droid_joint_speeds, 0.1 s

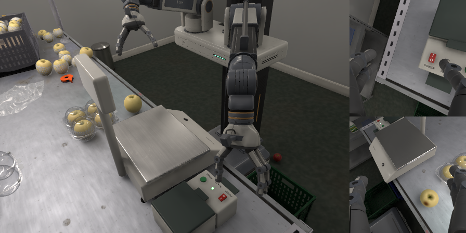R joints -9 108 14 39 -76 45, 546 63 302, 36 68 -64, 84 -53 -9, 126, tips 0 -75 146, 12 74 147, -12 74 147. L joints 42 94 239 -3 -62 61, 631 702 157, 36 39 -85, 27 -91 -30, 101, tips 0 61 146, 12 -58 147, -12 -58 147. Torso joints 715. Camera 962 968 681, -42 -68 -60, -81 58 -8

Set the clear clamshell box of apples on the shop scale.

[0.00, 0.00, 0.000, 0.00, 0.00, 0.00, 0.00, 0.000, 0.000, 0.000, 0.000, 0.000, 0.000, 0.000, 0.000, 0.000, -0.07, 0.15, -0.126, -0.03, -0.16, 0.06, 0.20, 0.000, 0.000, 0.000, 0.000, 0.000, 0.000, 0.000, 0.000, 0.000, 0.000]
